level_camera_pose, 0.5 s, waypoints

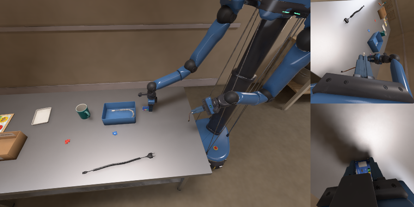R -21 926 800, -6 100 -1, 5 -1 -100, 43. L 250 708 586, -82 57 2, -44 -65 63, 0. Base. Camera 941, 1 74 68, 100 -2 0
R495732450494600499505499400043 L563677396418557502456435563000 B500500500

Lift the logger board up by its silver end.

R497716448497600496491496401033 L566678400415553500460435564000
